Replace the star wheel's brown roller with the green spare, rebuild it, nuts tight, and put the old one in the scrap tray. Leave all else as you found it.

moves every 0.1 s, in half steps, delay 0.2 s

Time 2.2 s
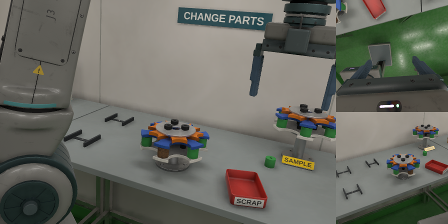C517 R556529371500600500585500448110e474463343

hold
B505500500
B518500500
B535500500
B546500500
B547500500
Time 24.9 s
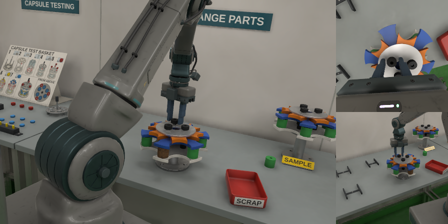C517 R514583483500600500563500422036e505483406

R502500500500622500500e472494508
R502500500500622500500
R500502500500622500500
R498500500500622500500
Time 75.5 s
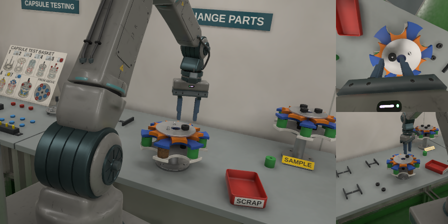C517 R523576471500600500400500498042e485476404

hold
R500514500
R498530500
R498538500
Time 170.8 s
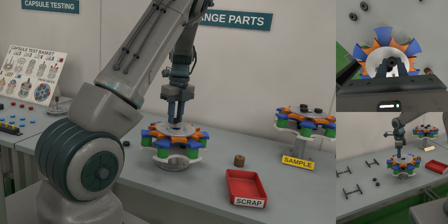C517 R514583483500600500592500540025e507484405

R502506502498622502500
R502508502498622502500
R502508502498622502500
R502508500498624502500
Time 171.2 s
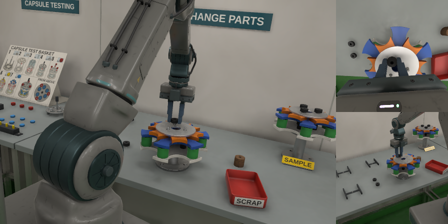C517 R514583483500600500589500454025e499482408

R502508500498624500500
R504508500498622500500e476500512
R504510500500622500500e478500512
R504510500498622500500e474502512
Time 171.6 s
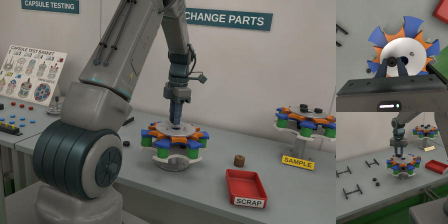C517 R514583483500600500519500402025e492481410

R504510498498622500500
R504510498498622500500
R504510498498624500500
R504510498498624500500
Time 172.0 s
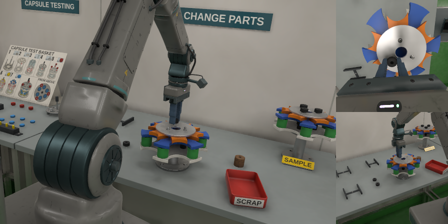C517 R514583483500600500436500423025e486481412

R504512498498612500500
R504510496498568500500
R504510496498524500511
hold
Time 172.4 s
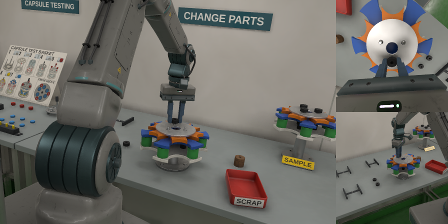C517 R514583483500600501401500487025e481482414

R500506500
hold
R498500500500488500500
R500500500500444500500
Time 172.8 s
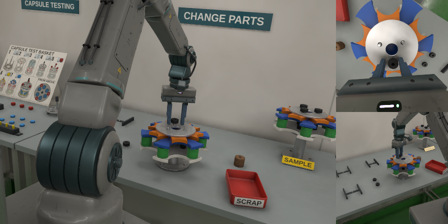C517 R514584483500600500401500489036e481482415

R500500500500402500500
R498500500500382500500
R500498500500378500500
R500498500502378500500
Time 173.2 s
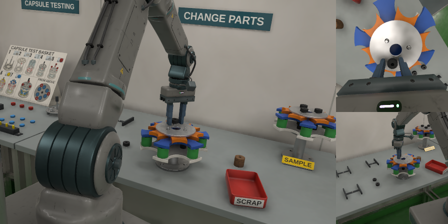C517 R514584483500600500424500435036e485482413

R502498500502378502500e540498486
R500500500500378500500
R502500500500378500500
R498500500500378500500
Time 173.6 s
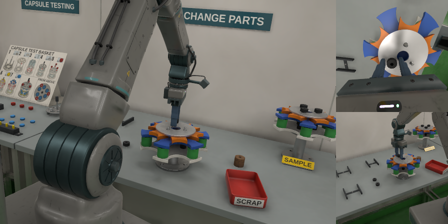C517 R514584483500600500503500400036e492481410

R500498500500378500500
R500498500500378500500
R500500500500378500500
R500500500502378500500
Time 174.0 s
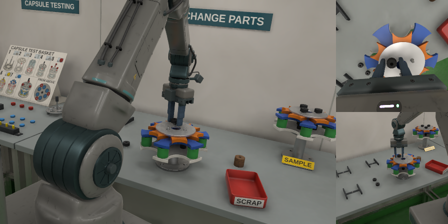C517 R514584483500600500580500440036e498482408

R500500500502378500500
R500498500500378500500e540512488
R500498500500378500500
R502500500502378500500
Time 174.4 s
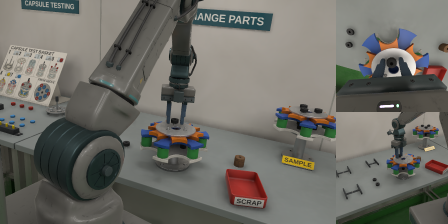C517 R514584483500600500597500525036e505484406

R500500500502378500500
R498500500502378498500
R500498500502378498500
R500498500500378498500
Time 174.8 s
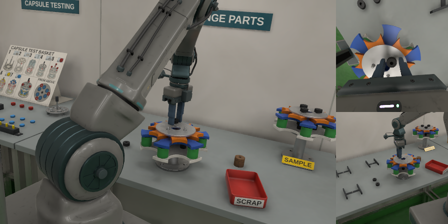C517 R514584483500600500541500591036e513486404

R502500500500378498500
R500500500500378500500
R500498500502388500500e542526490
R500498500502432500500
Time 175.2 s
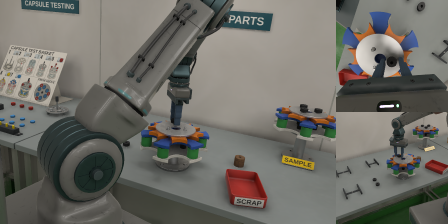C517 R514584483500600500454501589036e521491402

R500500500500476500500
R498500500
hold
R502500500500500500464
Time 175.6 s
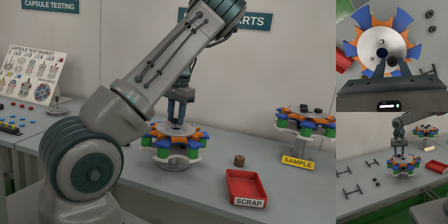C517 R514584483500600500429500571036e524493402

R500500500
hold
hold
R500500498500512500500
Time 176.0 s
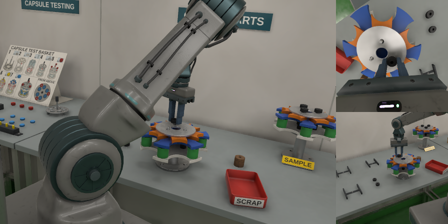C517 R514584483500600500429500571025e524493402

R500502498500556500500
R500502498498598500500
R500502498498618502500
R498504500498622502500
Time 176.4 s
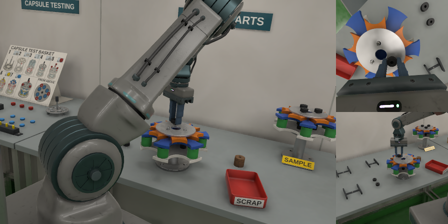C517 R514584483500600500460500592025e520490402

R498504500498624502500
R498504500498624502500
R498504502498622502500e468488510
R500504502498622502500
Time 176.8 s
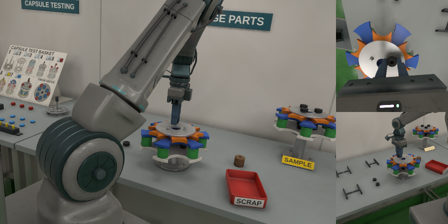C517 R514584483500600500547500588025e512486404

R500506502498622502500
R500506502498622502500
R500506502498622502500
R502506504498622502500
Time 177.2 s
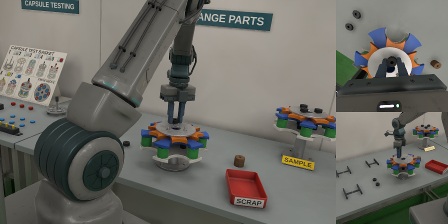C517 R514583482500600500595500530025e506484405

R502506504498624502500
R502508504500624502500e476498512
R504508502500622500500e476498510
R504508502500622500500
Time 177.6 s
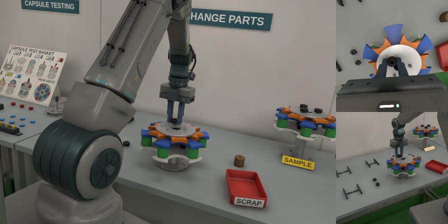C517 R514583483500600500576500435025e497482408

R504508502500624500500
R504508500498624502500
R506508500498622500500
R506510500498622500500
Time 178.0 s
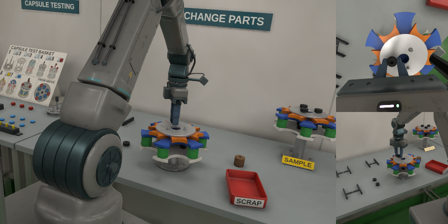C517 R513583483500600500497500400025e491481411

R506510498498622500500
R506510498498622500500
R504510496498624500500
R504510496498612500500e478506512
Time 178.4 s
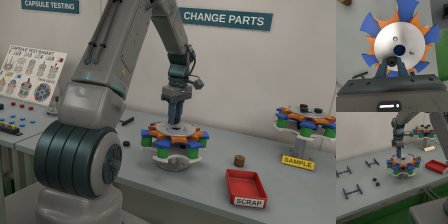C517 R513583483500600501420500440025e484481413

R504510496498568500500
R504510494498524500510
hold
hold
